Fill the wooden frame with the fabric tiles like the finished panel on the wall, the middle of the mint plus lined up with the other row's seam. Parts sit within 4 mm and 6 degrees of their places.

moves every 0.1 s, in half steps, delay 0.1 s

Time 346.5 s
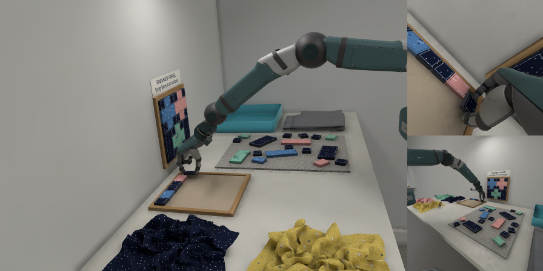C518 R475624532502600505405500531017t515525624i515571626m506544572e573526495

R500508500t500501500i500499500
R500506500t500501500i500501500
Rt500498500i500502500
Rt500496500i500504500
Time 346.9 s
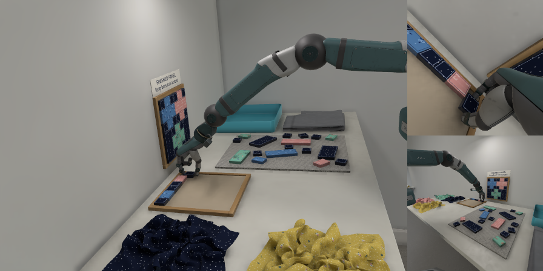C518 R475625532502600505405500531019t514524624i515573626m506544572e573527495

Rt500495500i500505500
hold
Ri500504500
hold
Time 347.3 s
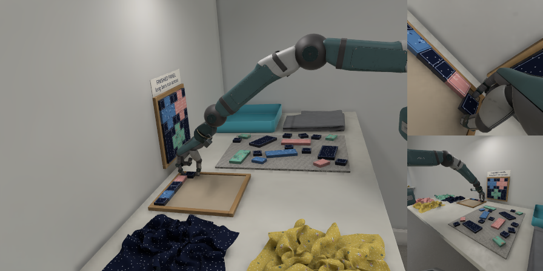C518 R475625532502600505405500531026t514520624i515578626m506544572e573527495

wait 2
R500498500501500504500
R502496499504500510500
R504494499507500517500t500499500i500499500
R506492498511500525500i500498500m500500501
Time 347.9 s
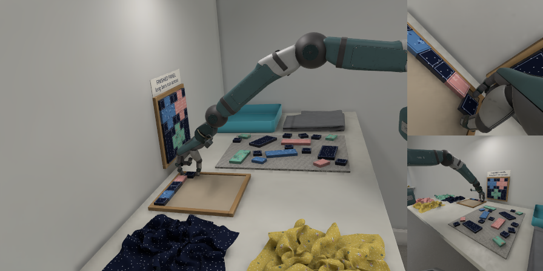C518 R475624532497600507405495531026t514520624i515578626m506544572e573524495

R506492498512500529500t501499500m500500502
R507494496511500528500i500498500
R502494499507500520500
R493498501m500500501
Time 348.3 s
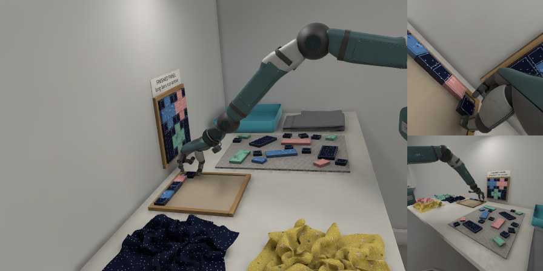C518 R475623532478596515408474530026t515519624i515576626m506544573e574519494

R486500505
R484502506
R484500506
R486500505
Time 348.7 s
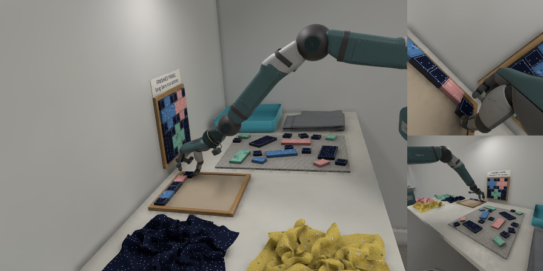C518 R472623533476596516409472530026t515519624i515576626m506544574e574522494

R487500503
R490500504
R491500502
hold
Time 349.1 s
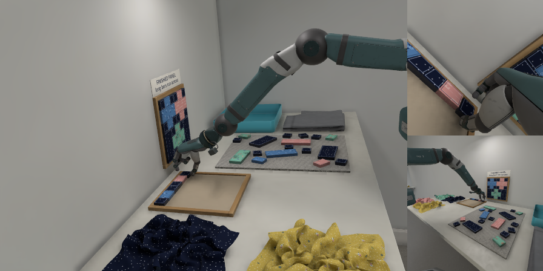C518 R470623534476596515409472530026t515519624i515576626m506544574e573524495

hold
hold
hold
R504490499
